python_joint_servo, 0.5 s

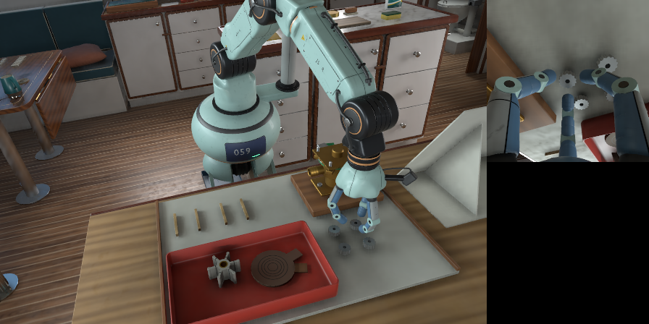R joints -11 40 74 -1 57 67, 576 120 39, 0 1 -100, 58 -82 -1, 36, tips 0 -26 146, 22 13 147, -22 13 147. Torso joints 248. Base. Camera 1074 -208 593, -81 15 -56, 24 97 -8
arm.servo_j([-0.197, 0.706, 1.285, -0.026, 0.993, 1.162])
arm.gripper.move(0.036)
arm.move_thumb(0.000, -0.026, 0.146)
arm.move_index(0.022, 0.013, 0.147)
arm.move_middle(-0.022, 0.013, 0.147)
torso.move(0.248)
base.move(0.000, 0.000, 0.000)

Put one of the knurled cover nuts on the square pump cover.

arm.servo_j([-0.197, 0.723, 1.292, -0.026, 0.969, 1.162])
arm.gripper.move(0.032)
arm.move_thumb(0.000, -0.021, 0.146)
arm.move_index(0.017, 0.010, 0.147)
arm.move_middle(-0.017, 0.010, 0.147)
